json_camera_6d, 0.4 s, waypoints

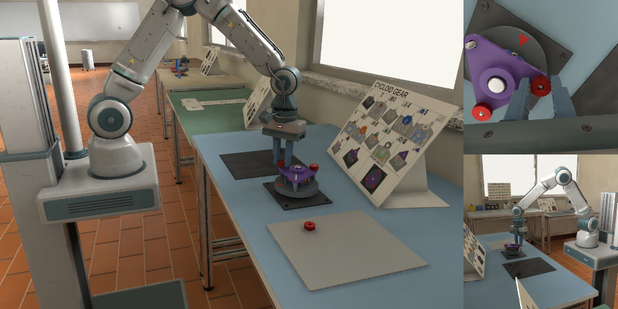R 143 18 941, 1 93 36, -79 -21 57, 24. Base. Camera 441, -1 -93 -36
{"arm": {"position": [0.143, 0.018, 0.941], "rotation": [-0.610, 0.291, -0.737, -0.792, -0.212, 0.572], "gripper": 0.024}, "base": [0.000, 0.000, 0.000]}

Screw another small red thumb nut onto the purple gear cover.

{"arm": {"position": [0.144, 0.017, 0.940], "rotation": [-1.000, 0.009, 0.024, 0.019, -0.355, 0.935], "gripper": 0.000}, "base": [0.000, 0.000, 0.001]}
